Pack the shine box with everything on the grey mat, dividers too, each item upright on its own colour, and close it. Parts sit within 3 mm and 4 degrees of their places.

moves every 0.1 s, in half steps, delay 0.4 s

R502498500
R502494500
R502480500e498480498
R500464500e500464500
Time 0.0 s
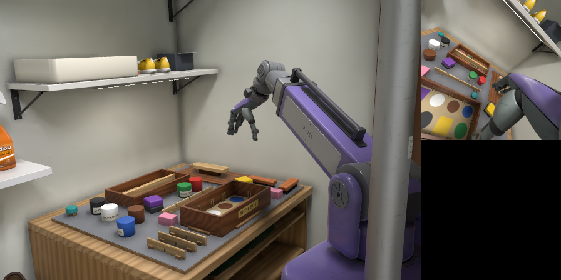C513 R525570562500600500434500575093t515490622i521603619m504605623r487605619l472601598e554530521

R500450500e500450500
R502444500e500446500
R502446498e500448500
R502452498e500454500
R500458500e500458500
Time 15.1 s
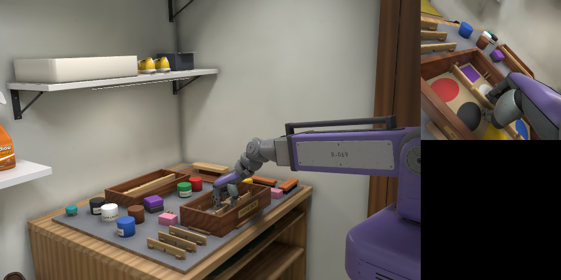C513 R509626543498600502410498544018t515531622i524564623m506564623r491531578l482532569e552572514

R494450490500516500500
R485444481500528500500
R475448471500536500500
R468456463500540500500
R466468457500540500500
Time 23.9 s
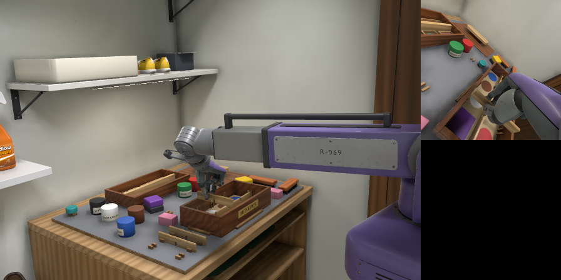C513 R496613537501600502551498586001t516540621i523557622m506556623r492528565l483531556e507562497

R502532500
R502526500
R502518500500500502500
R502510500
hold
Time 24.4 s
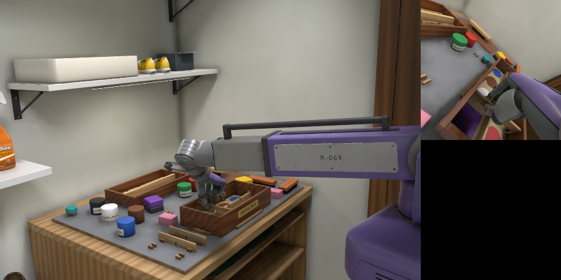C513 R496622537501600502551498586001t516540621i523557622m506556623r492528565l483531556e506570497

hold
hold
Rt499507497i499497499m500495498r500500499
Rt499500500i500499500m500499500r500500499
Rt500499500i500501500m500501500r499500500
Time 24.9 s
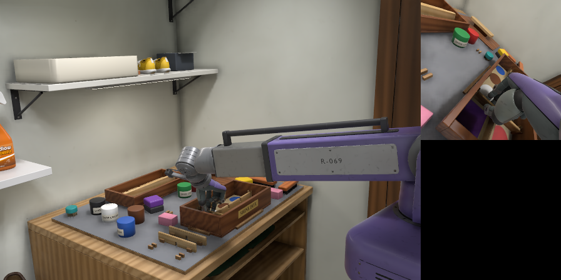C513 R496626537500600502551498586001t516540621i523557622m506556623r492528565l483531556e507572497

Rr499500500
Rt500499499i500501500m500501499r500500499
Ri500501500m500501499r500500499
Rt500495500i500505501m500505500r501500500l500500501
Rt500494500i500505500m500506500r500501506l500500502
Rt500495501l499500507
Rt500497501i500501500l499501511
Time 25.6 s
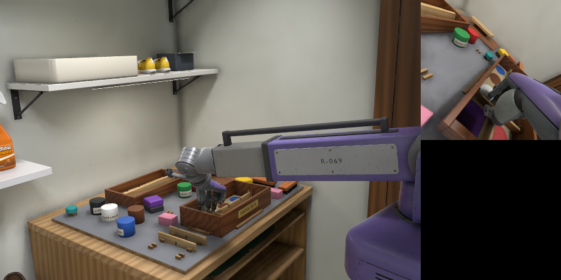C513 R496626537500600502551498586006t515538621i523559622m506558622r492528565l483531556e507573497

Rr499502508l499501508
hold
Rl500501502
Rr500501502l500501504
hold
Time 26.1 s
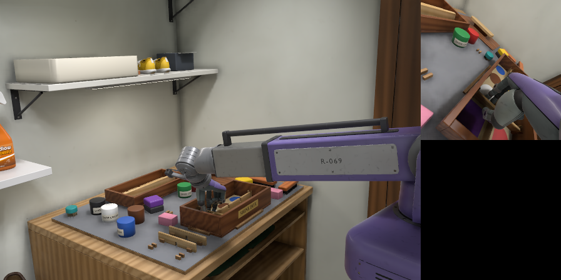C513 R496626537500600502551498586017t515532622i523564623m506564622r492530573l482531565e507573497

R504496500t500499500i500501500m501501500
R504482500
R502466500
R496444494500502500500t500499500
R489428484500504500500
R476428463498506500500
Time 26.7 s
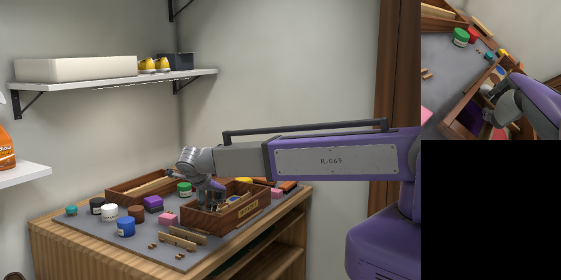C513 R496625536500600502551498586018t515531622i523564623m506564623r491531578l482533570e507572497

R462438444498506500500
R451460430498506500500
R445480424498506500500
R445504422498506500500
R449520426498506500500
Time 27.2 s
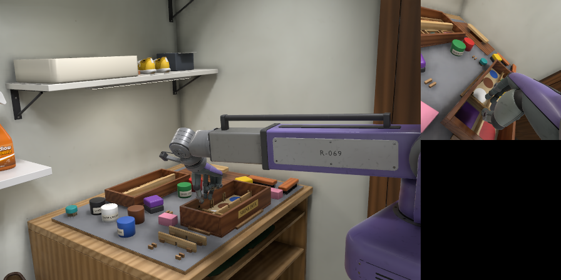C513 R491610530500600501554499584019t515530622i523565623m507565623r491531578l482533570e502559492

R462530444498506502500
R474532463
R489522484
R498508494500500500500
hold
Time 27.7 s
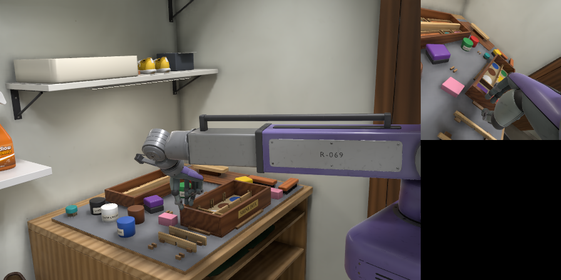C513 R478611511500600501559499581019t515530622i523565623m507565623r491531578l482533570e488560478

hold
hold
R502518500
R502538500
R500552500
R500552500
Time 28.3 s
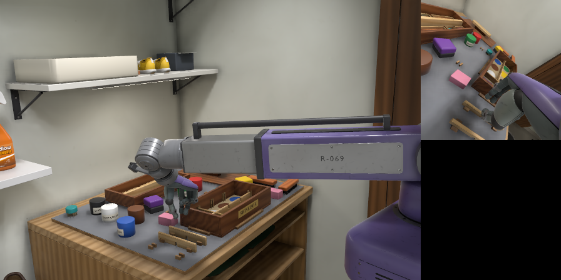C513 R476614509500600501559500581019t515530622i523565623m507565623r491531578l482533570e487562476

R502542500
R502528500
R502514500
hold
hold
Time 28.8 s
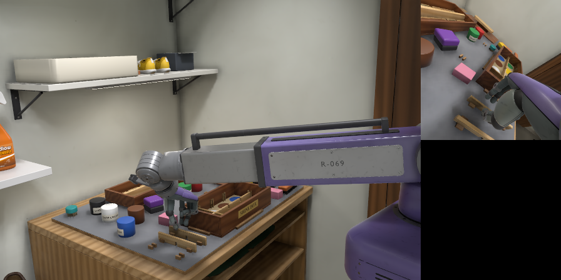C513 R476625509500600500559500581019t515530622i523565623m507565623r491531578l482533570e486572476

hold
Rt500504500i500497500m500497500
Rt500505500i500495499m500496500
Rt500505500m500496500
Rt500505500i500496499m500496500
Rt500504500i500499500m500496500
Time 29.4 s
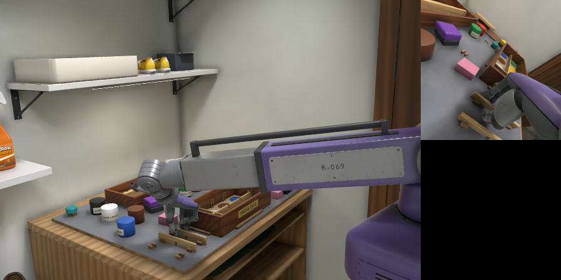C513 R476628509500600500559500581018t515531622i523564623m507564623r491531578l482533570e486574476

Rt500504500m500496500
Rt500504500m500496500
Rt500505500m500495500
Rt500499500i500499500m499500500
Rt500499499
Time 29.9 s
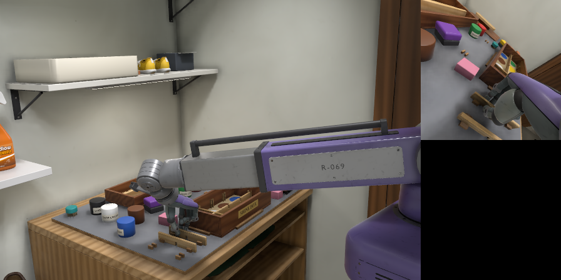C513 R476628509500600500559500581006t515538622i523559622m507558623r491531578l482533570e486574476

hold
Ri500497499
Ri500496499
hold
Rt500501499i500506501
Rt501508497i500503501m500496498r500499498l501499500
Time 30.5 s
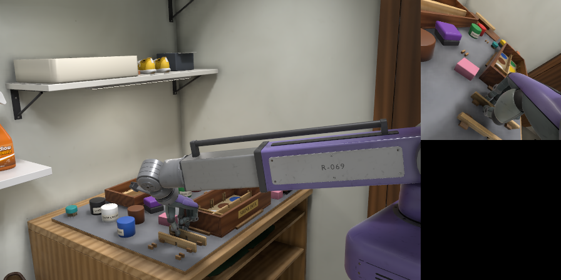C513 R476628509500600500559500581006t515538622i523559622m506558623r491531578l482533570e486574476

Rt502515495i499499500m500493497r500499496l501499497
Rt502517493i499494498m500491495l502499496
Rt502514494m499490495r500499496
Rt501514494i499494498m499488495r500499496l502500496
Rr500499496l501499496
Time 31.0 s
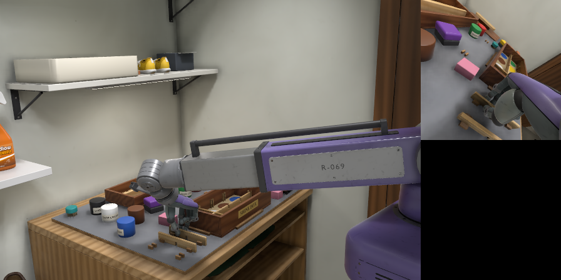C513 R476628509500600500559500581004t515539621i524560622m506557623r491531578l482532570e486574476

Ri499495499r500499496l501499496
Rr500499496l500499496
R502496500r500499496
R502480500r500499496l500500497
R504460502r500499496
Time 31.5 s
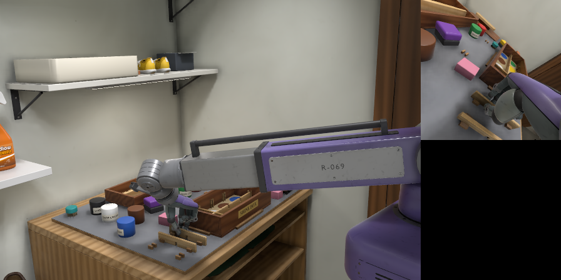C513 R476628509500600500559500581001t515541621i523558622m506557623r492530572l484531563e486574476

R508432508
R517412517r500500497l501501499
R532412541
R549426564
R561448582m499490495r500501497
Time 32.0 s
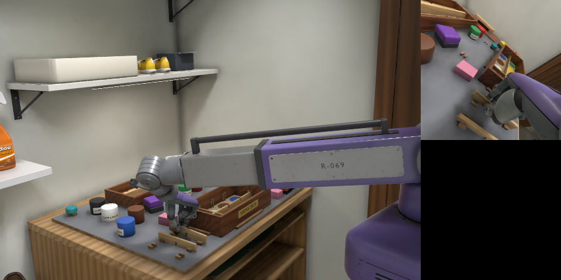C513 R476622509500600500559500581001t516541621i523558622m506556623r492528567l483530558e487567476

R566466587
R568480591
R570492593
R572502593
R570512591
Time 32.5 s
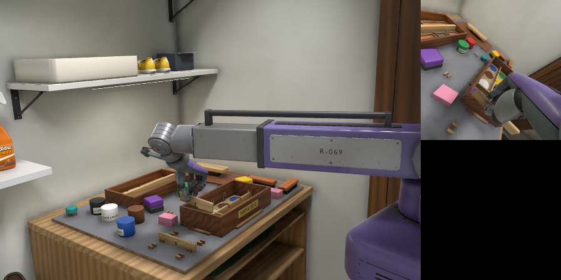C513 R487605523500600500559500581001t516541621i523559622m506556623r492528565l484531557e498553490

R557524574
R540530552
R521520527
hold
hold
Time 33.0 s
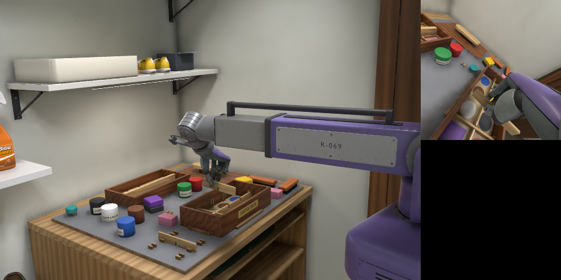C513 R504605547500600500559500581001t516541621i523559622m506556623r492529565l484531556e512555508

Rt499514494
R502500500500502500500
hold
hold
hold
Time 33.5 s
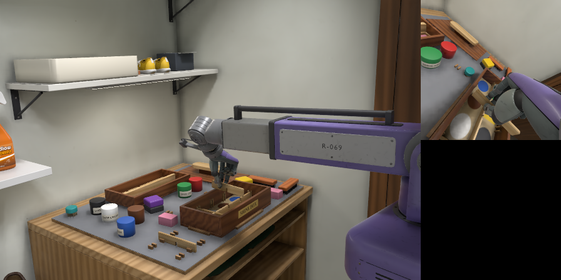C513 R507608552500600500559500581001t516541621i523559622m506556623r492529565l484531556e514557511

R502500498502492498500
R500502496504484498500
R500502496506478498500
R500504496506478498500
R502508496506486498500
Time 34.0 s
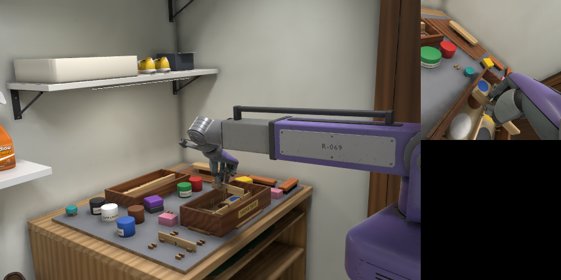C513 R507609552500600501558499581001t515541621i523559622m506556623r492529565l484531556e514558511

R502512498504494498500
R502514500
R502518500
R502526500
R502534500
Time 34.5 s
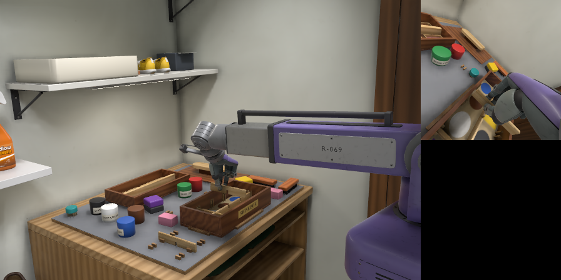C513 R507611551502600505546494588001t515541621i523559622m506556623r492529565l484531556e516561507

R502536500
R502532500
R502530500
R502530500
R502526500
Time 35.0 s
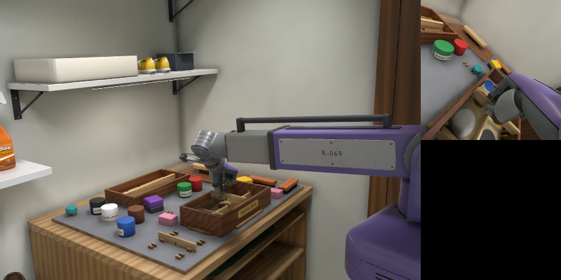C513 R507618551503600505546494589001t515541621i523559622m506556623r492529565l484531556e516567507

R502516500
R502508500t498514494
hold
hold
hold
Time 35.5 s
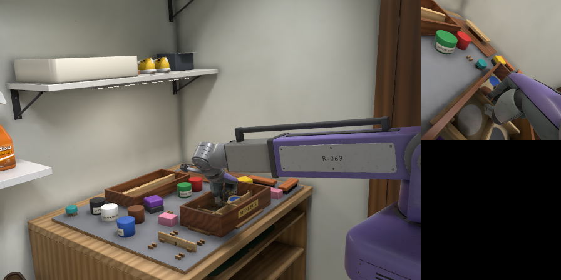C513 R507625551503600506546494588001t515541621i523559622m506556623r492529565l484531556e516573507

Rt499507497i500497499m500495497r500500499
Rt501500500i501500500m501500500r500500501l501500500
Rt500499500i500501500m500501500r499500500l499500500
Rr500500499l499500500
Rt499499500i499501500m499501500r500500499l500500501
Rm500501500l501500500
Rt499495500i500504501m500505500r500500501l501500501
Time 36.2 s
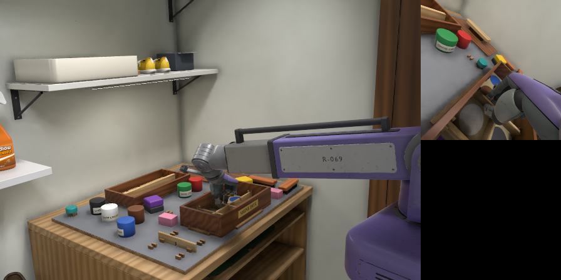C513 R507626551503600505546494588004t516540621i524560622m506557623r492529565l484531556e516573507

Rt500494500i500505501m500506500r499501505l500500506
Rm500505500r499501506l499500507
Rt500496501i501501500m501502500l499501510
Ri501499500r500501503l500500505
Ri501498500r500501503
Rr500501503l500501502
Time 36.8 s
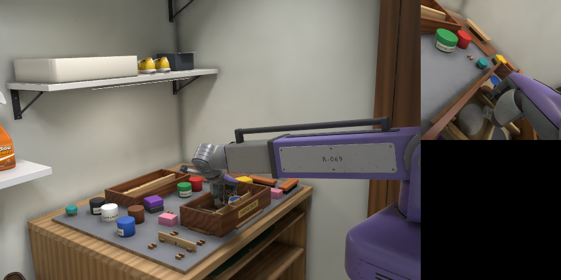C513 R507626551503600505546494588015t515534621i523565623m505563623r492529569l483531561e516573507

Rr500501503l500501502
Rr500501503l500501502
R502496500l500501502
R502482500r500500502l500500504
R502464496
R493442484498502502500
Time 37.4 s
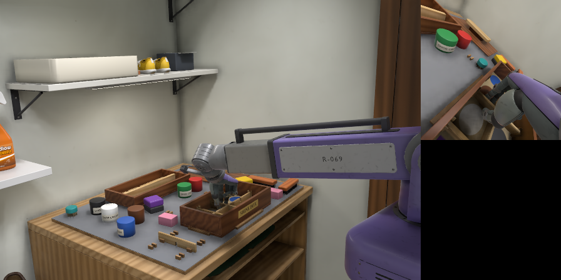C513 R507626551503600505546494588017t515531622i524563623m506564623r492531576l482532567e516573507

R481428469498504502500
R464436449498504500500
R451450432498506500500
R443464420498508502500
R440476414496508502500
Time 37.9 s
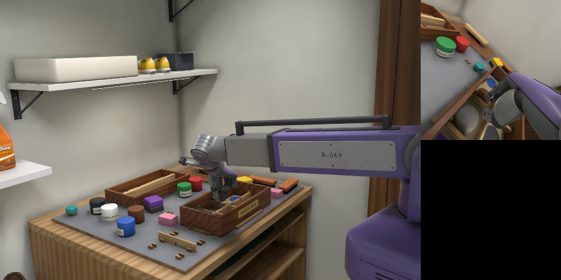C513 R505615548502600505547495588017t515531622i524563623m506564623r492531578l482532570e514564504

R440488414496506502500
R440496414496508500500
R438502414496508500500
R438506414496508502500
R440514416496506502500
